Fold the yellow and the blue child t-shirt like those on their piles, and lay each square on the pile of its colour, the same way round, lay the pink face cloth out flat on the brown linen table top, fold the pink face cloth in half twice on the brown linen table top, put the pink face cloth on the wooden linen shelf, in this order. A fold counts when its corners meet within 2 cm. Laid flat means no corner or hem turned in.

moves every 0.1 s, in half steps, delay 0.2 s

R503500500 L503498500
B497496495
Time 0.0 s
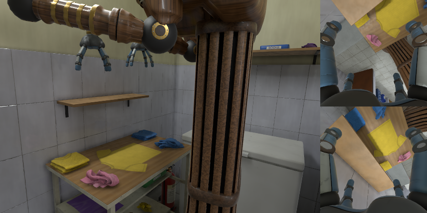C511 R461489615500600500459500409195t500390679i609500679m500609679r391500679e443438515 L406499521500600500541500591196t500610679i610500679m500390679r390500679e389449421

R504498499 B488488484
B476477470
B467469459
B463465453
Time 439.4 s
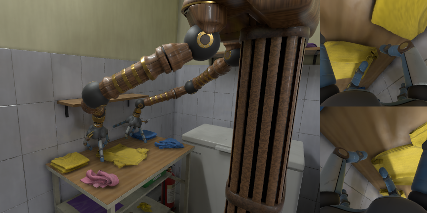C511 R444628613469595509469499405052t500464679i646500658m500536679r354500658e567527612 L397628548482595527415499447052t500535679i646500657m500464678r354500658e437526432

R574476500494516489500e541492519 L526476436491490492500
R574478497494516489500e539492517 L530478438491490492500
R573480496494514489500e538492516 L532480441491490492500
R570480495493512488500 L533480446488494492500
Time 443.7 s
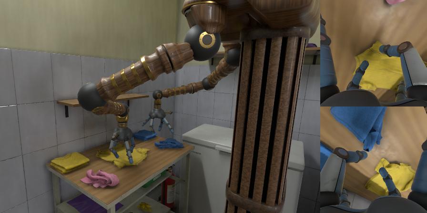C511 R497615609500600500442500419052t500464679i646500658m500536679r354500658e598521624 L447632527500600499413499451048t500534679i644500659m500466679r361500664e439529429

L517536512502502499500
L515534509r495500496
L508532504r494500495
L506530501
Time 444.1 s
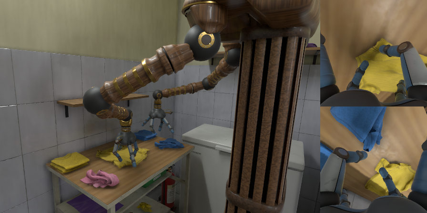C511 R497615609500600500442499419052t500464679i646500658m500536679r354500658e598521624 L450640530500600499412500453048t500534679i646500658m500466679r363500666e441533434

L502526499r495500496
L502520499r495500496
L502512499r495500496
Lr496500497
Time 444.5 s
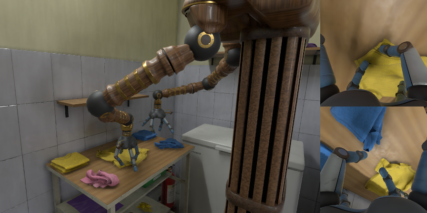C511 R497615609500600500442499419052t500464679i646500658m500536679r354500658e598521624 L451647531500600499412500453048t500534679i646500657m500466679r359500662e443536435

hold
L500502497500502500500
hold
hold
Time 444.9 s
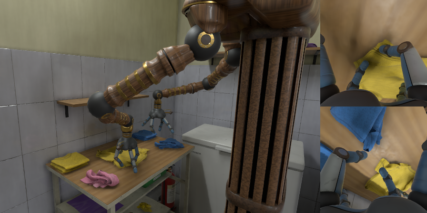C511 R497615609500600500442499419052t500464679i646500658m500536679r354500658e598521624 L451647531500600500412500453047t500533678i646500657m500466679r355500658e443536436

Lt500501501
Lt500497501m500504500
Lt500496500m500505500
Lt500495500
L503502498t500495500m500505500
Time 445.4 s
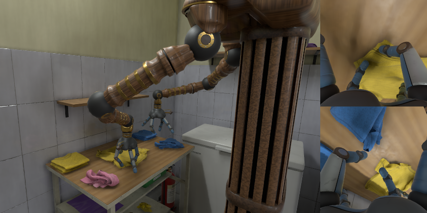C511 R497615609500600500442499419052t500464679i646500658m500536679r354500658e598521624 L451647531499600499412499453042t500531679i646500657m500469679r355500658e443536436

Lt500496500m500505500
Lt500496500m500505500
Lt500496501m500505500
Lt500496501m500505500
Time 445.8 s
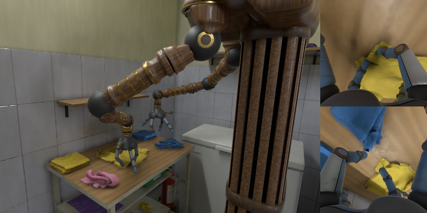C511 R497615609500600500442499419052t500464679i646500658m500536679r354500658e598521624 L451647531499600499411499453032t500525678i646500657m500474679r355500658e443536436

Lt500496501m500506500
Lt500495500m500506500
Lt500495500m500506500
Lt500495500m500506500
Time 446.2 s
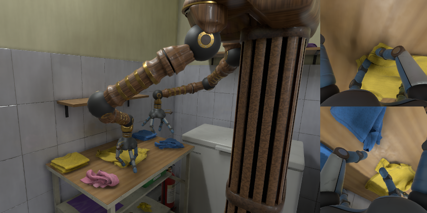C511 R497615609500600500442499419052t500464679i646500658m500536679r354500658e598521624 L451647531499600499411499453020t500519679i646500657m500480679r355500658e443536436

Lt500495500m500506499
Lt500495500m500507499
Lt500495500m500506499
Lt500495500m500506499
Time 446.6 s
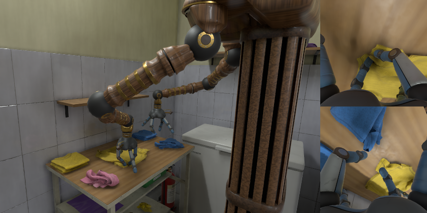C511 R497615609500600500442499419052t500464679i646500658m500536679r354500658e598521624 L451647531500600499411499453007t500513679i646500657m500486679r355500658e443536436

Lt500501500m500507499
Lt500501500m500507500
Lt500496498m500506497
Lt500492497i495500504m500509494r502500501
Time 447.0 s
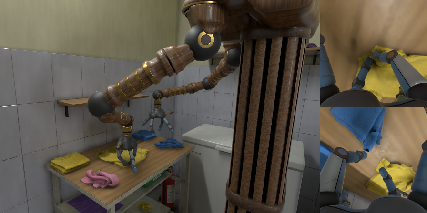C511 R497615609500600500442499419052t500464679i646500658m500536679r354500658e598521624 L451647531500600500411500454003t500512679i646500657m500490681r355500658e443536436

Lt500488495i493500506m500512492r507500506
Li492500506m500513492r510500508
L502502496i492500506r508500506
Li492500506r506500504
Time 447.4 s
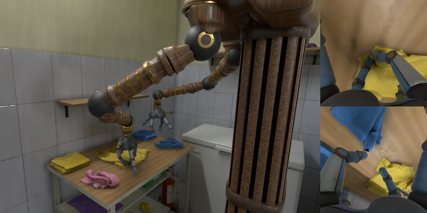C511 R497615609500600500442499419052t500464679i646500658m500536679r354500658e598521624 L451647531500600500411500453001t500509679i640500662m500489680r363500665e443536435

Li492500505r503500502
Li492500505
Li492500505r498500499
Li492500505
